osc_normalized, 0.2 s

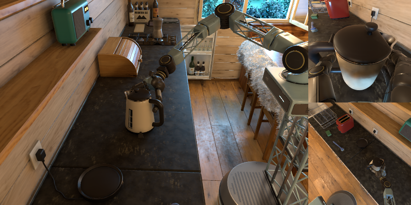R 832 77 134, 46 76 -46, 86 -52 0, 140, tips 0 -83 176, 30 80 179, 0 80 179, -30 80 179. Camera 712 1145 825, 5 -84 -54, -100 -5 -1

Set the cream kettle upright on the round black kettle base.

[0.033, 0.047, -0.013, 0.000, 0.000, 0.000, -0.76, 0.000, 0.012, 0.000, 0.000, -0.015, 0.000, 0.000, -0.015, 0.000, 0.000, -0.015, 0.000]
